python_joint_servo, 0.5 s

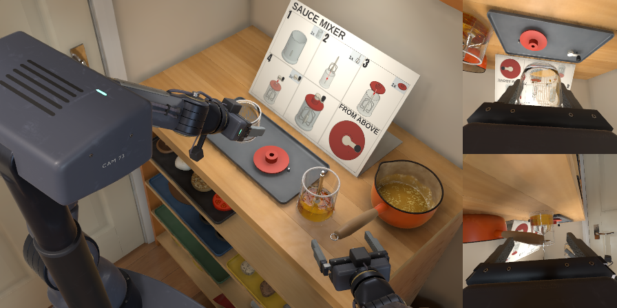R joints 60 27 29 130 86 39 -165, 438 -223 87, 68 63 -37, -68 74 0, 110. L joints -11 21 10 114 -92 21 80, 552 91 185, 75 -17 -64, 22 98 0, 76. Torso joints 527. Base. Camera -186 -328 1065, 55 34 -76, 53 -85 0
right.servo_j([1.050, 0.464, 0.497, 2.264, 1.495, 0.683, -2.875])
right.gripper.move(0.110)
left.servo_j([-0.196, 0.364, 0.166, 1.981, -1.607, 0.361, 1.400])
left.gripper.move(0.076)
torso.move(0.527)
base.move(0.000, 0.000, 0.000)

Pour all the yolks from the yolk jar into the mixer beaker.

right.servo_j([1.050, 0.464, 0.498, 2.264, 1.496, 0.683, -2.876])
left.servo_j([0.088, 0.353, 0.158, 1.848, -1.254, 0.220, 0.892])
left.gripper.move(0.066)
base.move(0.000, 0.000, -0.001)
